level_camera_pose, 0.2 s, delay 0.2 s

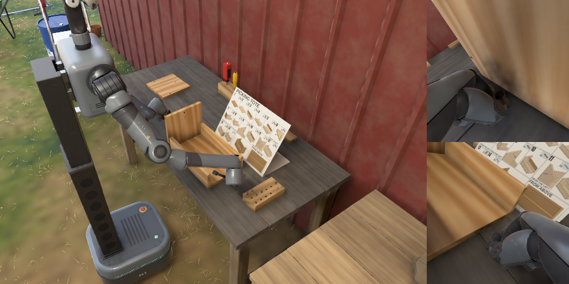R 68 1260 1128, -21 97 12, 48 0 88, 0, tips 38 63 102, 25 43 65, 6 40 65, -13 37 60. L -213 1263 1510, 4 97 -24, -98 -1 -20, 0, tips 38 -64 102, 25 -43 65, 6 -40 64, -13 -38 60. Base. Camera 2048, -1 66 76, 100 1 0
R517815532479597512548500588000t500500500i500500500m500500500r500500500 L447816628504597476402499480000t500500500i500500500m500500500r500500500 B500500500

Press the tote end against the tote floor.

R515817535479597511547500588000t499501500 L448818625504597476402500480000t499499499i500501499
